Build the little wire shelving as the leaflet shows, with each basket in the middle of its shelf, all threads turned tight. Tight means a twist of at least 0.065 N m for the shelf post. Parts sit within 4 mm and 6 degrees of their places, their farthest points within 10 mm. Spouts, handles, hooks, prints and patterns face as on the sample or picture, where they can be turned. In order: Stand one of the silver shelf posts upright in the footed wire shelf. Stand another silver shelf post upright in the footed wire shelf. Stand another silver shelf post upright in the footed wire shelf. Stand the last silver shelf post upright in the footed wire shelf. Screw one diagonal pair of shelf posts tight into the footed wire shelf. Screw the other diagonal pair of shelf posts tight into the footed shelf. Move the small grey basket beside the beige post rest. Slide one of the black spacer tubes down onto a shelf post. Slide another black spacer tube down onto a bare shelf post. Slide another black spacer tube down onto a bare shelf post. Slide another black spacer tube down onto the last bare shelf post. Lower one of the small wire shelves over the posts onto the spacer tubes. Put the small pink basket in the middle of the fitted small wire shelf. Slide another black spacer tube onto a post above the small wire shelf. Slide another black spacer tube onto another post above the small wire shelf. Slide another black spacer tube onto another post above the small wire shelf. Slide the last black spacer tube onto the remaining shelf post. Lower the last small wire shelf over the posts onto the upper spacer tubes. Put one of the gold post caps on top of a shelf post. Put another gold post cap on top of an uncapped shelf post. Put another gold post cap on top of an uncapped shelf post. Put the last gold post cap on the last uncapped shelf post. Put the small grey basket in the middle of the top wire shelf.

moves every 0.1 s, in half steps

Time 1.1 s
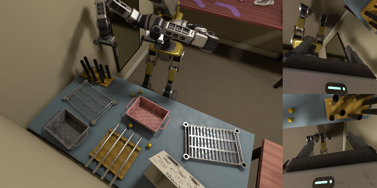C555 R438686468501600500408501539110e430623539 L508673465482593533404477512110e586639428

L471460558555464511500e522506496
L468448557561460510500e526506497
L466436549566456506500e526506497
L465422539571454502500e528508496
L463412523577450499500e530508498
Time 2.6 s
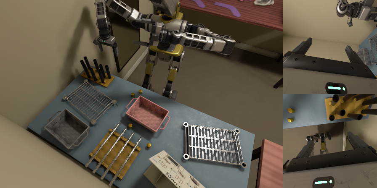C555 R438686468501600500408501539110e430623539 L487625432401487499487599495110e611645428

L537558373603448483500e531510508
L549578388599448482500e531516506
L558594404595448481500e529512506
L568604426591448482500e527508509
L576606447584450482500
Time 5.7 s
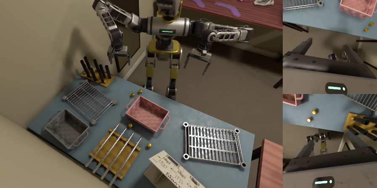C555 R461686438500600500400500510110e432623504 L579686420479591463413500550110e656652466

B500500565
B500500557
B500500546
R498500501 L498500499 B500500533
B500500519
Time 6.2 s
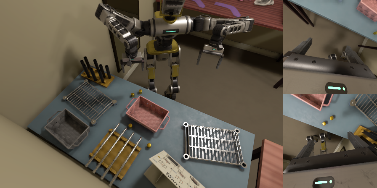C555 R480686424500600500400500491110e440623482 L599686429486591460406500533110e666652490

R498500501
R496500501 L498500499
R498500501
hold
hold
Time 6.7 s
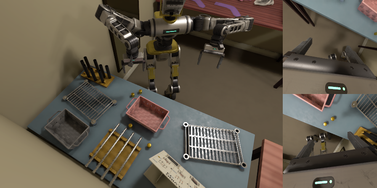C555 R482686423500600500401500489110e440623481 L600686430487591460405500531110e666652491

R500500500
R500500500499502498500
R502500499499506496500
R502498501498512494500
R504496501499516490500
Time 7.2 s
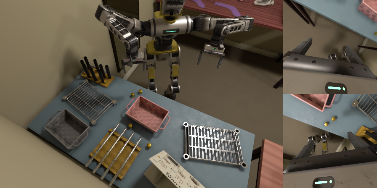C555 R482686423503600499400503494110e439624482 L600686430487591460405500531110e666652491

R506496500498520486500e491502513
R508494500498526484500
R510492499498532480500
R513490496497536476500e483510521
R515488496501540473500e484508523
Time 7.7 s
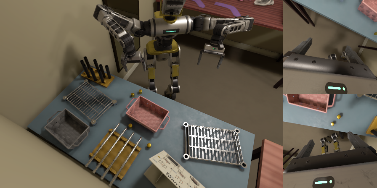C555 R485684423520598495404521520110e435626486 L600686430487591460405500531110e666652491

R518482497501544468500e480512526
R517480495502548464500e477518527
R519476493506550461500e477522527
R520472490510552455500e476524526
R522466490513556451500e477528527
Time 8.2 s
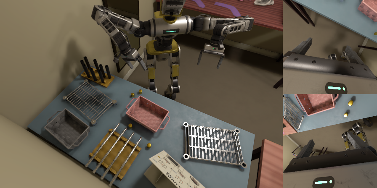C555 R490678421548586483436548561110e429631494 L600686430487591460405500531110e666652491

R521460488518556447500e475532528
R521454486523556441500e476536524
R520450484528556438500
R518446482533554432500
R513440482537550427500
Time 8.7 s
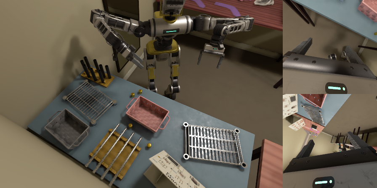C555 R496665417576555466508544589110e423640500 L600686430487591460405500531110e666652491

R509438481543546423500
R507436479550542419500
R502436479555536416500e484556502
R498436480558528413500e485562498
R496440478562522410500e490558493
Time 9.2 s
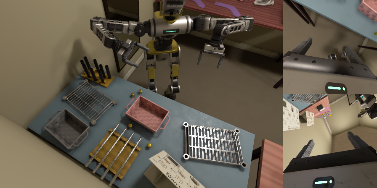C555 R497649412586515452550481584110e418655502 L600686430487591460405500531110e666652491

R495444476563514409500e494554485
R495448476567506408500e496552478
R495456476572500409500e499548475
R502464477572492409500e504548470
R507472475572486411500e507544465 Le501498502
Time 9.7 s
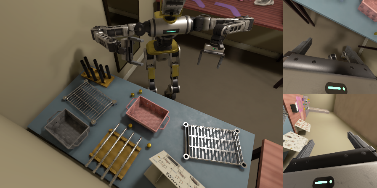C555 R496635405577477441503409540110e418668496 L600686430487591460405500531110e666652491

R513478473575482412500
R524484474575476414500
R532494474578474417500
R542502473579472421500
R555514474583472426500e523516443
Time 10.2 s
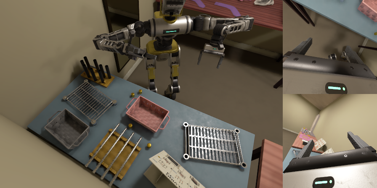C555 R504631397564465432427444460110e422678483 L600686430487591460405500531110e666652491

R570528474588474431500e528506438
R583540476591478441500e535496432
R593558482593482453500e540486430
R593572492591490468500e543478434
R591580505585496484500e546472437
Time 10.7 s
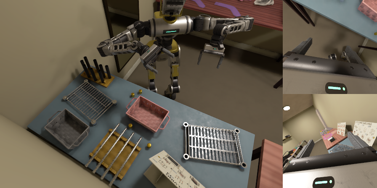C555 R527644392566497425430534437110e433676464 L600686430487591460405500531110e666652491

R582584516576500497500e545460446
R568586526569506507500e546456451 Le501498502
R552584535561510516500e546456458 Le501502502
R537580541555512524500e546452464
R523572543548516528500e545450468
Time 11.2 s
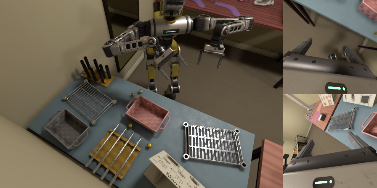C555 R544665399560543433424558469110e446664451 L600686430487591460405500531110e666652491

R507566546540518530500e545446477
R494558545534520532500e541446484
R483548542528522534500e540452487
R477536538522522533500e538456489
R472528533517522530500e534458495
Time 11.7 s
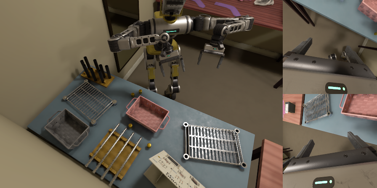C555 R543682412526580446406534505110e457650447 L600686430487591460405500531110e666652491

R468520528515522529500e530460498
R468514526510520528500e531462499
R469508523507518525500e525468501
R472504518504516522500e520474503
R475500513503512518500e518478503
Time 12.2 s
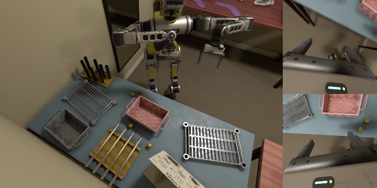C555 R534686419495587451404509525110e464641447 L600686430487591460405500531110e666652491

R480500512502510514500e513484502
R486500508501508510500e511488501
R491500505500504506500
R496498501501502502500
hold
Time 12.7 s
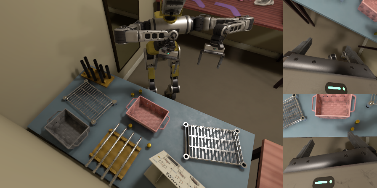C555 R530686421484587452405500531110e466638447 L600686430487591460405500531110e666652491

hold
hold
B501500497
B503500491
B506500482
B509500474
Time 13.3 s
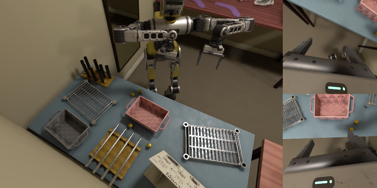C555 R529685420484587453406500533110e464638448 L598686428486591460405500533110e665652486

L498500499 B513500466
R498502501 B515499458
B517499451
B519499445
B522499439
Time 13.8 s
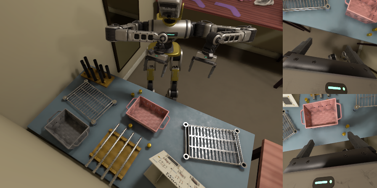C555 R509686416476587456413500550110e452638454 L579686411479591463413500549110e656652457

B524499434
R498500499 L498500499 B525498429
B526498425
L498500501 B527498423
B528498421
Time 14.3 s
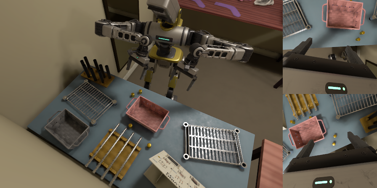C555 R479686416465587465430500572110e434638469 L545686391470591470430500571110e631652415

B528498420
B528498420
B528498421
B527498422
B526498424
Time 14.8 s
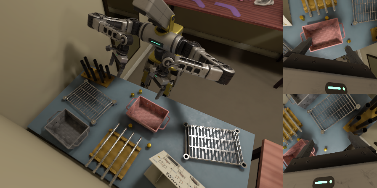C555 R447686426456587477455500589110e421638490 L502686382462591481455500589110e592652379

B525498428
B524498433
B522499438
B520499443
B518499449
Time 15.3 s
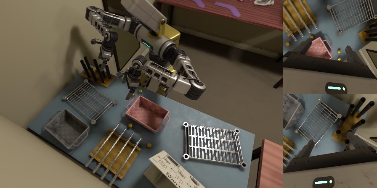C555 R424686441451587489479500598110e414638510 L466686385459591491479500598110e552652359

B516499456
R502500499 L502500499 B513500463
B510500471
B507500479
B504500488
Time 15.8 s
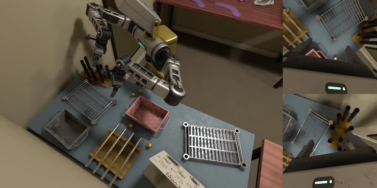C555 R414686451450587496493500600110e413638520 L448686390458591497492500600110e530652352

R499500498 L502500499
hold
hold
R500500500
hold
hold
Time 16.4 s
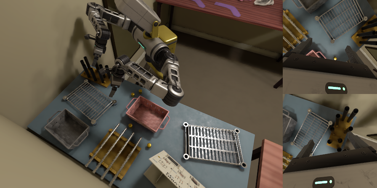C555 R413686451450587496493500600110e413638520 L448686390458591497493500600110e529652352

L496508487
L491516469498504499500
L485524446491512498500
L480532429485522498500
L477534413474540495500
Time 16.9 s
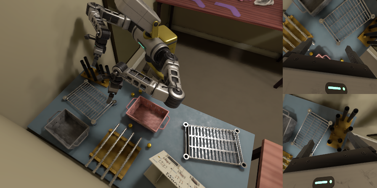C555 R413686451450587496493500600110e413638520 L445691379459591495502506600110e531656351

L476532403462556492460
L474528403457566487460
L476524407452574485460e484502501
L477522413451578481468e486494502
L478520417452578478500
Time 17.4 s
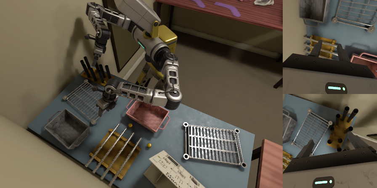C555 R413686451450587496493500600110e413638520 L438699353464592483562537569038e529658351

L479520421454578476500
L481522424456578475500
L481524424457578473500
L481530424456576469500
L481542426457576466500
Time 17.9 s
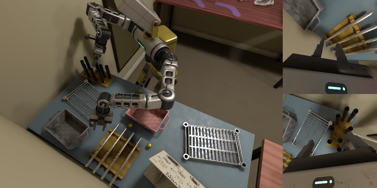C555 R413686451450587496493500600110e413638520 L433706331471590469596528492038e521659352

L482554430461572465500e469508507
L487564446471556473500
L490568465481536483500
L495558483489520491500
L496538493
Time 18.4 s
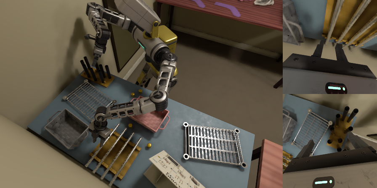C555 R413686451450587496493500600110e413638520 L430722318475588460585500447038e514664353

L498518501
L501506502500500500500
hold
L500500500
hold
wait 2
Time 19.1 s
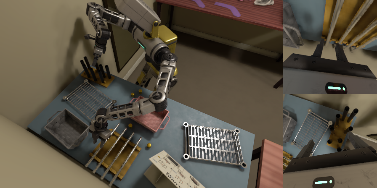C555 R413686451450587496493500600110e413638520 L430725318475588460584500446038e514665353

L498514501
L498530499
L498546499500502500500
L496552499
L498546501
